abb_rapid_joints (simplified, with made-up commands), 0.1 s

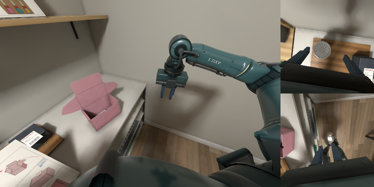R joints 88 56 -72 120 -83 104 -88, 385 -222 1130, 1 1 -100, -48 -88 -1, 27. L joints 105 97 -113 72 82 -63 25, 343 733 1010, 23 25 -94, 73 -68 0, 110. Torso joints 488. Base. Head -15 41. Camera 110 -22 1423, 72 -20 -66, -27 -96 0
T_ROB_R: MoveAbsJ [87.6,56.3,-72.1,119.5,-83.2,103.6,-87.6], v10, fine, tool0;
T_ROB_R: g_MoveTo 27.1;
T_ROB_L: MoveAbsJ [104.9,96.9,-113.2,71.9,82.5,-63.4,25.0], v10, fine, tool0;
T_ROB_L: g_MoveTo 110.0;
Set_torso [487.7];
Set_base [0.0,0.0,0.0];
Set_head [-15.4,41.3];

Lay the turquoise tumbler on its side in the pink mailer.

T_ROB_L: MoveAbsJ [104.2,96.5,-113.7,68.7,84.2,-61.8,22.0], v150, fine, tool0;
Set_base [0.0,-0.2,0.0];
